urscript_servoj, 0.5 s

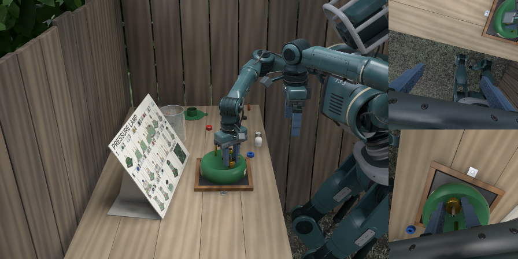R joints 98 -5 -107 65 -75 78 -56, 481 85 95, -1 0 -100, 82 57 0, 32. L joints -8 126 37 119 -46 93 -135, 314 273 332, 0 0 -100, 0 -100 0, 110. Torso joints 351. Base. Camera 536 1389 881, 5 -89 -45, -100 -3 -4
servoj([1.7049, -0.0933, -1.8592, 1.1423, -1.3133, 1.3588, -0.9853]) # right
rq_move(181) # right
servoj([-0.1380, 2.1944, 0.6476, 2.0818, -0.8108, 1.6154, -2.3595]) # left
rq_move(0) # left
set_torso([0.351])
set_base([0.000, 0.000, 0.0000])

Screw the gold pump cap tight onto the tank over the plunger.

servoj([1.6786, -0.0889, -1.8217, 1.1376, -1.3513, 1.3847, -1.6264]) # right
rq_move(207) # right
servoj([-0.1383, 2.1935, 0.6470, 2.0828, -0.8117, 1.6146, -2.3592]) # left
set_base([0.000, 0.000, 0.0003])
